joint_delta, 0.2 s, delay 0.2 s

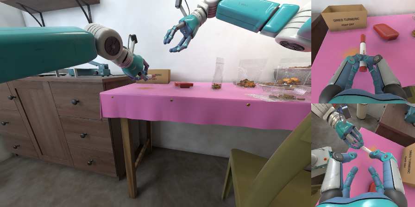R joints 59 83 -16 90 -62 80 -90, 535 -364 192, 37 63 -68, 54 -74 -40, 42, tips 0 -28 123, 28 0 123, 0 28 123, -28 0 123. L joints 84 -2 -48 63 34 -41 158, 582 -260 76, 52 -76 -38, -43 -62 65, 8, tips 0 5 122, 5 0 123, 0 -17 122, -17 0 122. Torso joints 212. Camera 159 -50 91, 80 -51 -30, -54 -84 0

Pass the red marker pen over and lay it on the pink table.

R515557478563474474702501t500500500i499500500m500499500r500500500 L499473458432453545561492t500485489i474500480m500524486r524500485 T502
